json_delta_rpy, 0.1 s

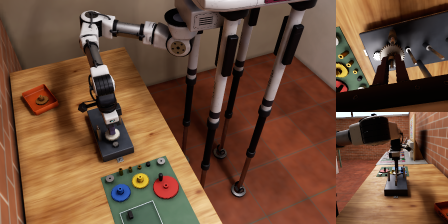R 580 226 946, 1 0 -100, 12 -99 0, 15. Base. Camera 592 1016 1850, -20 -66 -73, -96 28 1

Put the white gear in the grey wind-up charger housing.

{"arm": {"position": {"x": 0.0, "y": -0.1, "z": -2.8}, "grip": 0.00}}
